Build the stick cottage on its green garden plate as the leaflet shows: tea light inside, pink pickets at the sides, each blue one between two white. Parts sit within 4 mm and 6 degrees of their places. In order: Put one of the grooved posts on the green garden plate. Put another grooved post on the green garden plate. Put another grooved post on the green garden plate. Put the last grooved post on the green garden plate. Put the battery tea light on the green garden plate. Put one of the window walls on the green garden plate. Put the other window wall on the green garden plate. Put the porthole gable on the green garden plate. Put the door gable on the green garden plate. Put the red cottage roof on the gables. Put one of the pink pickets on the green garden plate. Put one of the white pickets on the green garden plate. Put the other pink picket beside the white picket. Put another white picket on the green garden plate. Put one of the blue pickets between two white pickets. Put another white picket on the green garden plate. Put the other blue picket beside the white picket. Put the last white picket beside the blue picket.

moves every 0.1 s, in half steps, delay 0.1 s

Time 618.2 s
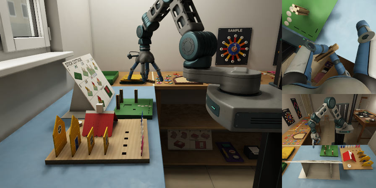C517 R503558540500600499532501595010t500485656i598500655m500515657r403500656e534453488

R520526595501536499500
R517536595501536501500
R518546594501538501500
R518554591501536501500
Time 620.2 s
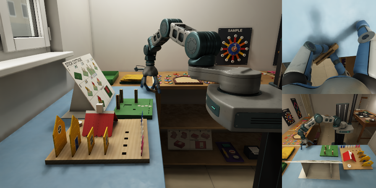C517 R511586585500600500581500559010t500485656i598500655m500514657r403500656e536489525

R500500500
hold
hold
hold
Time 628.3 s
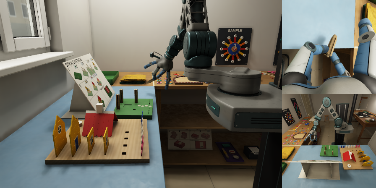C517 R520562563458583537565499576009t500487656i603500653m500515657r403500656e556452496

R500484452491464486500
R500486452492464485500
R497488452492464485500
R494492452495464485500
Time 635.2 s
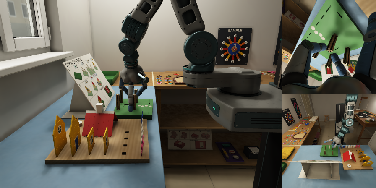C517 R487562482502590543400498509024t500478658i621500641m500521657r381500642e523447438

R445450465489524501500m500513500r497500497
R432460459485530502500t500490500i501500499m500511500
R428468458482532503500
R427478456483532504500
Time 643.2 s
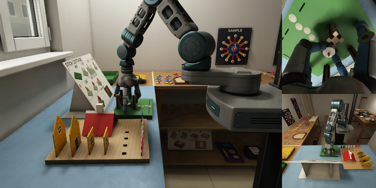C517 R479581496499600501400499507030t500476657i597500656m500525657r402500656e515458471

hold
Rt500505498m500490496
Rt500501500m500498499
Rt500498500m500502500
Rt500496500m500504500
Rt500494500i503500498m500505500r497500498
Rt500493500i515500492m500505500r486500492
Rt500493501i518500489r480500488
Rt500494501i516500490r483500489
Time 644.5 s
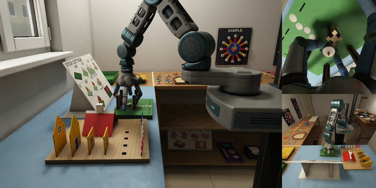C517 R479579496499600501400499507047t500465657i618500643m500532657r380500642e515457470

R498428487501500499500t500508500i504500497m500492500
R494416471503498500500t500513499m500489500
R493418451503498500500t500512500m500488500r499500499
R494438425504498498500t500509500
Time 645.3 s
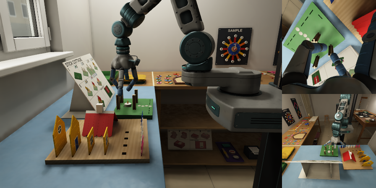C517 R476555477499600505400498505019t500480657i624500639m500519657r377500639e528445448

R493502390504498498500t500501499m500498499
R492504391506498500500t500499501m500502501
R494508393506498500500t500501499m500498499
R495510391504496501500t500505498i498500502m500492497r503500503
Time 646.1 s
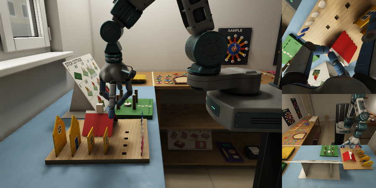C517 R473558428500599513400499502000t500489654i619500642m500507652r381500642e527446421

R484522395504498501500t500494503i505500495m500508505r495500495
R484524400504498501500t500502500i500500499m500498500r499500500
R488522414503496500500t500499501i501500499m500504502r499500499
R492518440503498500500t500499501i501500499r499500499
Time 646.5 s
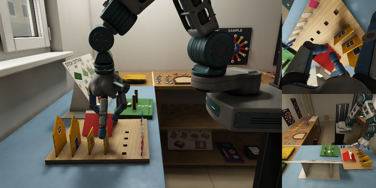C517 R469562406500599517400500501009t500484656i623500639m500513656r377500639e522451408

R496514465
R499506486i501500499
hold
hold
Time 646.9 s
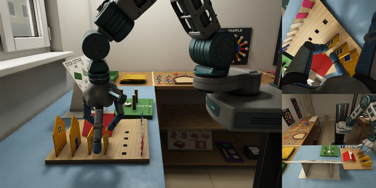C517 R468565397500598519400500500013t500484657i624500638m500516657r376500638e519454401

hold
R500512500
R500524500500498500500
R500528500
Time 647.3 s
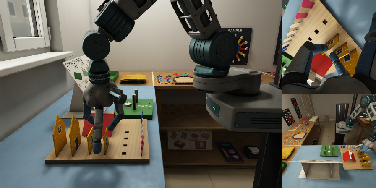C517 R468565396500598518400500500013t500484657i624500638m500516657r376500638e519454401

R500524500
R500516500
hold
hold
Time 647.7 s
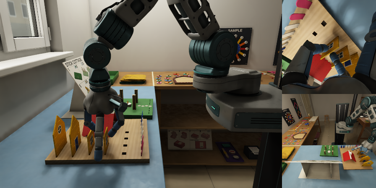C517 R468571396500598518400500499013t500484657i624500638m500516657r376500638e516456400

Rt500505500m500495500
hold
Rt500505500m500495500
Rt500505500m500495500
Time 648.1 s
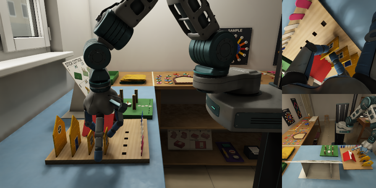C517 R468571396499598518400500499005t500488657i624500638m500512657r376500638e516456400

Rt500505500m500495500
Rt500505500m500495500
Rt500506496i498500502m500489494r501500501
Rt500513491i494500505m500479485r504500504
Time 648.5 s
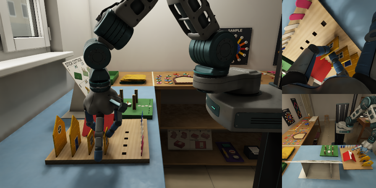C517 R468571396499598518400500499000t500491658i624500638m500510659r376500638e516456400

R500498500t500518486i493500506m500470477r507500506
R500484500t500518488i493500505m500472479r507500506
R499468501t500518489i493500505r507500506
R501446517500492500500i493500505r507500505
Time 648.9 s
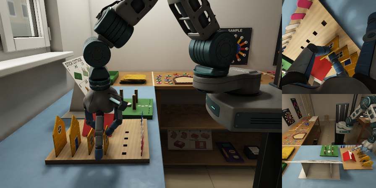C517 R468569396500598518400500499000t500492656i617500644m500508657r382500644e517456400

R504428538500484500500i493500505r507500505
R508424563500476500500i493500505r506500504
R508432582500472500500i493500504r507500505
R508444593500466500500i493500504r507500504
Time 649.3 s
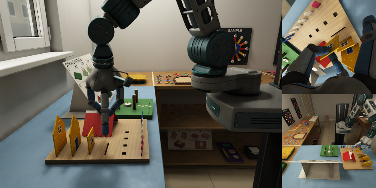C517 R468556404497598518401499488000t500492656i610500649m500508657r389500649e525449408

R509452599500464500500i492500504r505500503
R510464600501464499500r501500500e540484554
R510476600501462499500i495500503r502500501e536488550
R510484600501462499500i496500502r503500501e530492551
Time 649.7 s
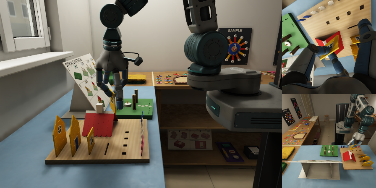C517 R471545427492598516409499459000t500492656i601500654m500508657r395500652e536443421

R510490603500462500500i497500502r504500502
R510496600500464500500
R510498600501464499500r504500502
R510500600501462499500
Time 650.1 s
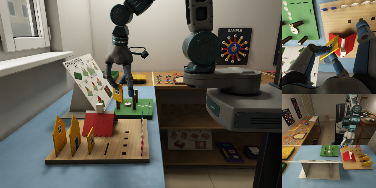C517 R473543449488598513423499436000t500492656i598500656m500508657r399500654e542442432

R510500600500462500500
R509500599500462500500
R509502599500462500500
R509504599500462500500
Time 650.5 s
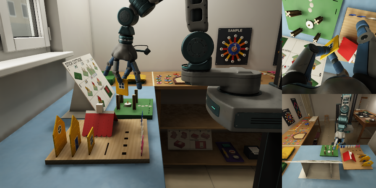C517 R475543467485598509442499419000t500492656i598500656m500508657r401500655e544442444

R510502600500464500500
R512504598500464500500
R510508597500462500500
R507510594500464500500
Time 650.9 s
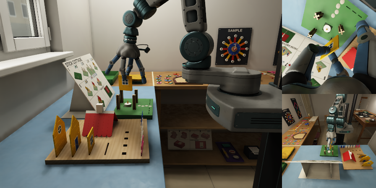C517 R478544491484599504470499405000t500492656i598500656m500508657r402500656e543442457

R508510587501468501500
R507510565501476501500
R504508541500484500500
R503506518
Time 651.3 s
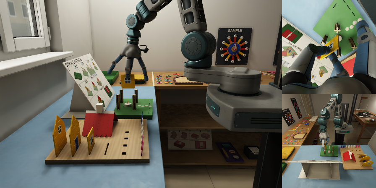C517 R480547507483599500491499400000t500492656i598500656m500508657r402500656e541444470

R500502506
R500500500501500501500
hold
hold
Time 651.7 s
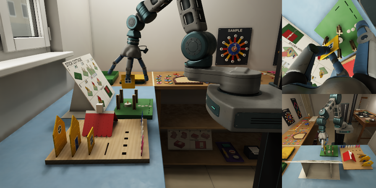C517 R480547509483598500493499400000t500492656i598500656m500508657r402500656e540445473

hold
R501502499499500501500
R503504500
R503508500
R500510500
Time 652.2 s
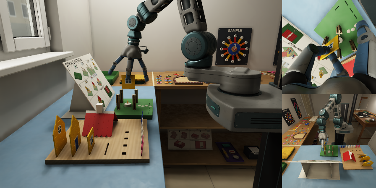C517 R480548509482598500493498400000t500492656i598500656m500508657r402500656e540445473

R500512500
R500512500
R500510500
R500508500
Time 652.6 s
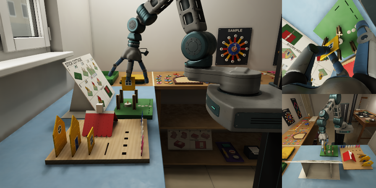C517 R480550509482598500493498400000t500492656i598500656m500508657r402500656e539445474

hold
hold
hold
R500506500
R500514500
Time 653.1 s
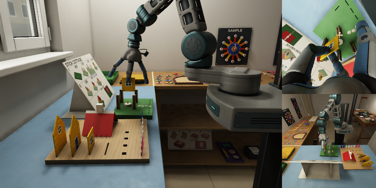C517 R480551509482598500493499400000t500492656i598500656m500508657r402500656e539445474

R500526500
R500536500
R501542499
R500544500
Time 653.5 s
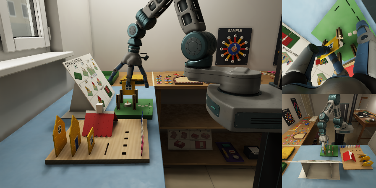C517 R480558509482598500493498400000t500492656i598500656m500508657r402500656e536447476

R500540500
R500534500
R501524499
R500514500t500513492m500478485r501500500
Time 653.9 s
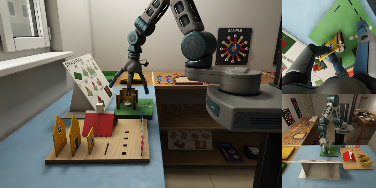C517 R480566509482598500493498400000t500492656i598500656m500508657r402500656e532449479

R500506500t500505498m500492496
R500502500t500499500m500501500r499500500
Rt500497500m500503500r499500500
Rt500495499m500504499
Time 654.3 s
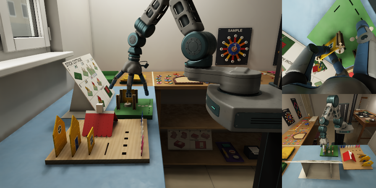C517 R480567509482598500493499400000t500490657i598500656m500510657r402500656e531450480

hold
Rt500498500i503500498m500503500r497500498
Rt500499501i514500492m500503501r486500492
R500498500t500499501i515500491r485500491
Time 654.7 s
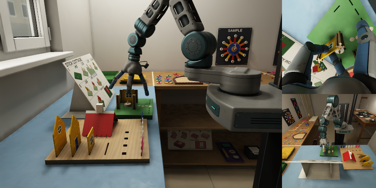C517 R480567509482598500493499400008t500486656i599500655m500513657r400500655e531450480

R500486503i515500491r484500489
R500472500t500499500i513500491r488500491
R496458489500504500500i511500492r489500491
R494450471497510500500t500498500i509500493m500502500
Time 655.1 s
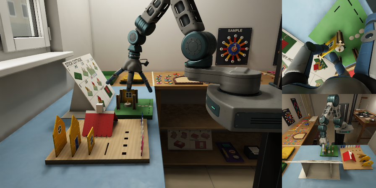C517 R480563509482598500492499400010t500485657i617500644m500515657r382500643e533449479

R490456445494520500500
R487466424494528500500i503500497
R482478409494532500500r499500499
R481484403494534500500r499500499
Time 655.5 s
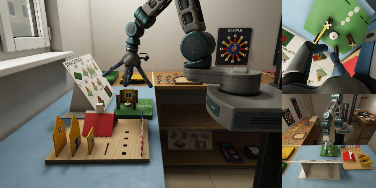C517 R477554496481598500476495403014t500484657i623500639m500516657r377500639e537445469

R483488405493534502500
R483492405493534502500
R481494403493536502500
R481496403495536503500e499496435
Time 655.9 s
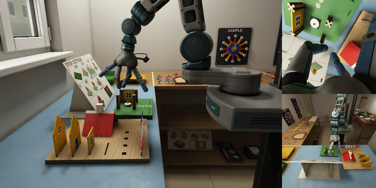C517 R473552475480598501452491413014t500484657i624500638m500517657r376500638e539443456

R481498403495534503500
R484500403495534503500
R482502406495534503500
R480502405496534504500
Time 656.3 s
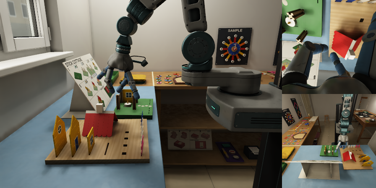C517 R470552457478598502434487426014t500484657i624500638m500517657r376500638e538442443

R481502403496534504500
R484504403496536504500
R483508405495536506500
R481512403496534507500
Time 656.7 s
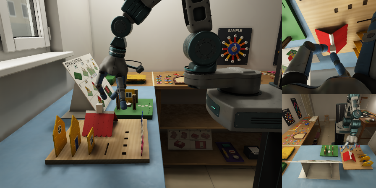C517 R465553434476597506416482449014t500484657i624500638m500517657r376500638e536443431

R483514402498534506500
R484518400498534506500
R481522401499534507500
R481526403499534507500
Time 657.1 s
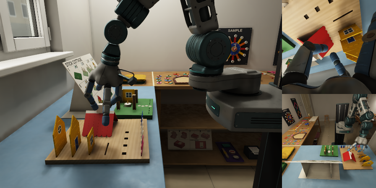C517 R461556416474596510407478470014t500484657i624500638m500517657r376500638e531445417

R483534410498532506500
R485538423498530506500
R490532445499522504500
R495520466500512503500
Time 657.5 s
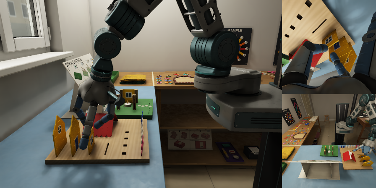C517 R457563395473595516404473496014t500484657i624500638m500517657r376500638e524451402

R496508486
R498502496499502501500
R499500501
hold
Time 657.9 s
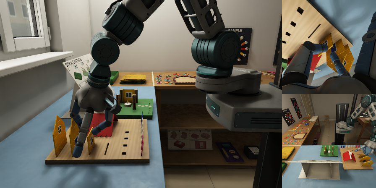C517 R456565392473595517404472500014t500484657i624500638m500517657r376500638e522453397

hold
hold
R500512500
R500522500
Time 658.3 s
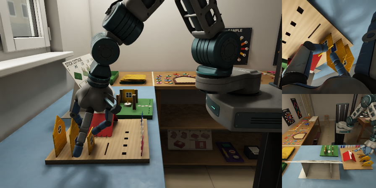C517 R456565392472595517404472500014t500484657i624500638m500517657r376500638e522453398

R500526500
R500524500
R500516500
hold
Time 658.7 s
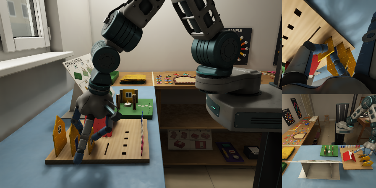C517 R456570392473595517404472500014t500484657i624500638m500517657r376500638e519455396

hold
Rt500504500m500495500
hold
Rt500504500m500495500
Rt500504500m500495500
